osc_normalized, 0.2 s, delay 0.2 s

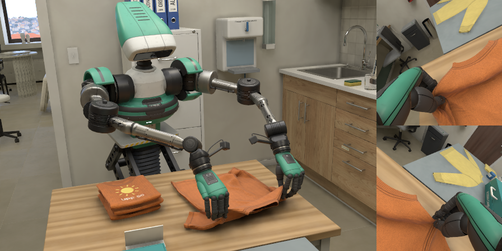R 707 -78 55, 0 12 -99, 99 -11 -1, 0, tips 15 44 123, 23 53 126, 4 42 123, -13 47 122, -27 49 109. L 708 174 45, -3 -12 -99, -99 11 1, 0, tips 14 -40 124, 21 -50 126, 3 -47 125, -12 -47 122, -28 -49 110. Base. Camera 1564 -676 641, -83 48 -28, 51 86 -4

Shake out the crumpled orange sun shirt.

[0.031, -0.001, -0.050, 0.000, 0.000, 0.000, 1.00, 0.000, 0.000, 0.000, 0.000, 0.000, 0.000, 0.000, 0.000, 0.000, 0.000, 0.000, 0.000, 0.000, 0.000, 0.000, 0.032, 0.000, -0.045, 0.006, 0.004, -0.001, 1.00, 0.000, 0.000, 0.000, 0.000, 0.000, 0.000, 0.000, 0.000, 0.000, 0.000, 0.000, 0.000, 0.000, 0.000, 0.000, 0.000, 0.000, 0.000]
